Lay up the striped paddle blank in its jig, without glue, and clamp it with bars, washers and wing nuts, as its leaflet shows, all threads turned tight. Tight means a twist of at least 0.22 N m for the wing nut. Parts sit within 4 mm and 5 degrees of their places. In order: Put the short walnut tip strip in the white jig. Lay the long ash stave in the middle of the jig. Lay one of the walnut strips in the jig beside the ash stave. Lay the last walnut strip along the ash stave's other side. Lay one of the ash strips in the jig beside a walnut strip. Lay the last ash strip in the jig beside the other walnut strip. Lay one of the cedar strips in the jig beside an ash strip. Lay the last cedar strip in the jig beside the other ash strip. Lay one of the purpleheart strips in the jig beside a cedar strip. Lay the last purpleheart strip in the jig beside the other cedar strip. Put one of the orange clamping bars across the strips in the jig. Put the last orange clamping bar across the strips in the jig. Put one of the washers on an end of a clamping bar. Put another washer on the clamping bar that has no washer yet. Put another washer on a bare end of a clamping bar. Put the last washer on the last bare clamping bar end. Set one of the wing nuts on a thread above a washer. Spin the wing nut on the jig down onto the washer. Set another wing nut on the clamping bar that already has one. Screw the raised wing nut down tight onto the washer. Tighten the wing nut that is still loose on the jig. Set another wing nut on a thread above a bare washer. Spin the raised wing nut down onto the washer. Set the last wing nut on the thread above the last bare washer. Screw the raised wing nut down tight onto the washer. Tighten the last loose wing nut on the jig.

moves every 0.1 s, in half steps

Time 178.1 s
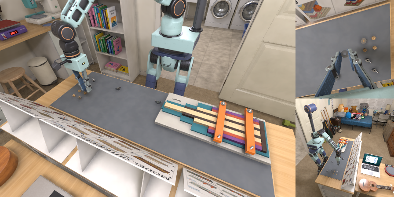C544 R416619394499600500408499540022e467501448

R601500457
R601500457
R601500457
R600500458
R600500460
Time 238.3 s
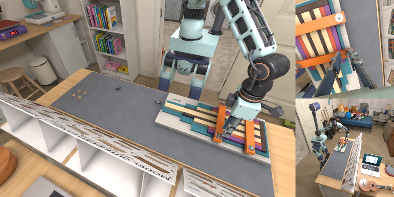C544 R571621331499600500459500409025e544503400

R468506493500494500500
R480512494500496500500
R490522498
R500528500
R500524500
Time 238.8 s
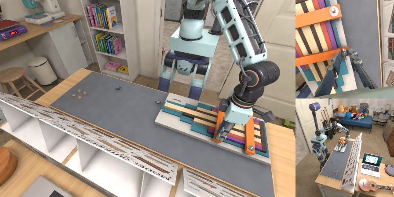C544 R568626331499600500462500408025e542506398

R500514500
hold
hold
hold
R500500500500500500475
hold
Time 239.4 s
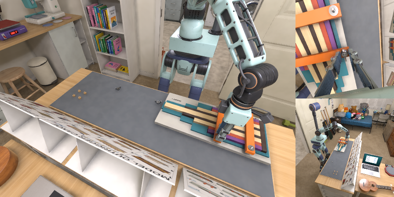C544 R568627331499600500462500408022e542507398

hold
hold
hold
hold
R499500498500522500500
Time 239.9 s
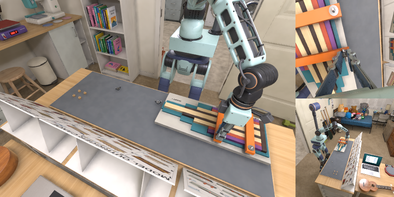C544 R568627331499600500462500408015e542507398

R499500498500560500500
R499500498500586500500e521492501
R499500498500594500500
R499500498500598500500
R499500498500598500500
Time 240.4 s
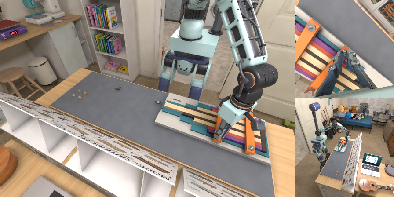C544 R568627331500600501410500457015e548505398

R499500498500596500500
R499500498500598500500
R499500498500598500500
R499500498500596500500
R497500499498596501500
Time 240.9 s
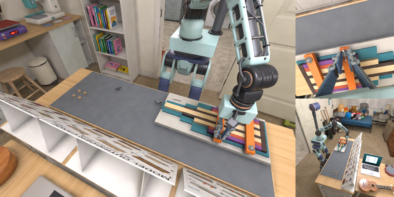C544 R568627331500600501410500544016e556503398

R497500499499598503500
R498500501501596502500e527498501
R500500500500596500500
R500500500500582500500
R500500500500558500500
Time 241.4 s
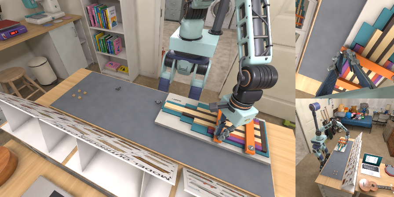C544 R568627331500600500475500597015e564502399

R500500500500532500500
R500500500500514500500
hold
hold
R500500500498504501510
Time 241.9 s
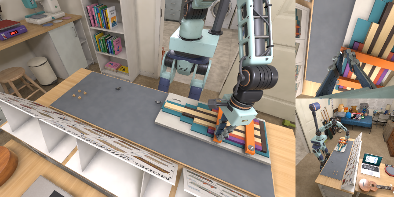C544 R568627331500600500488500599015e565502399

hold
hold
hold
R501488502
R503464507
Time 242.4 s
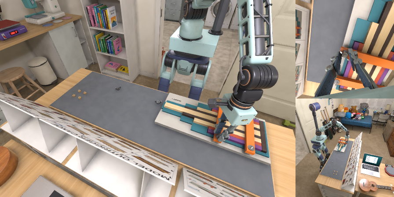C544 R568626331500600500490500599025e565501400

R507454515500486500500
R510462522500460500500
R513478527502442499500
R514488531503432501500
R516494534501428502500
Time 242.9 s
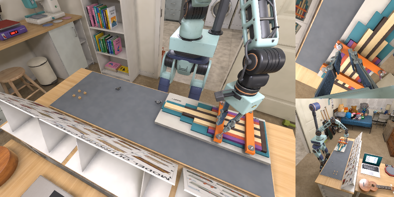C544 R570618337500600500453500588025e563493405

R519498535500430500500
R517500536500430500500
R517500536500428500500
R518500538503428501500
R518500538503430501500
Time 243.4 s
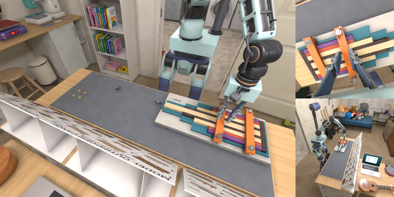C544 R575617347499600499408500539025e559488410

R518500538500430500500
R517500536500430500500
R516500539503428501500
R518500538503428501500
R518500538500428500500
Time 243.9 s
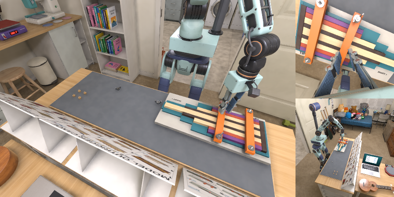C544 R580618357499600500404499473025e556485413

R518500538500428500500
R517500536502430499500
R517500536502430499500
R518500543503430501500e482494508
R524500551501428502500e485492509
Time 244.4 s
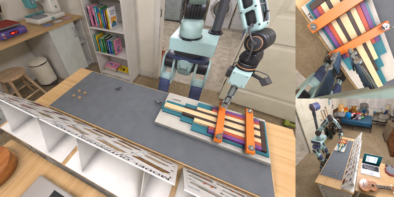C544 R585618368499600500441499419025e552482416

R524502551500438500500e493492510
R521506545502456499500
R514512531502474499500
R507518515
R502516504
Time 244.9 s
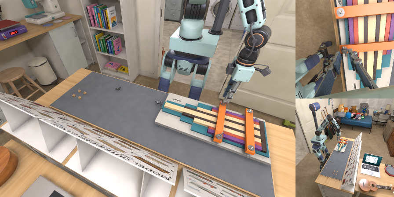C544 R589620377499600500474500403025e552481417

R500508500
hold
hold
R500514500
R500528500
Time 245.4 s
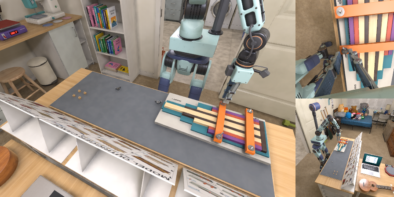C544 R589622377499600500474500403025e552483415

R500530500
R499522498
R500512500
hold
hold
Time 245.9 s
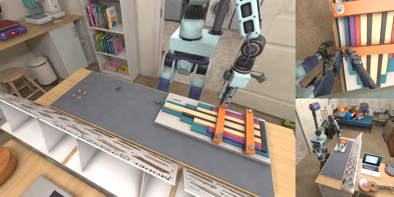C544 R589627377499600500474500404025e554485412

hold
R500500500500502500475
hold
hold
hold
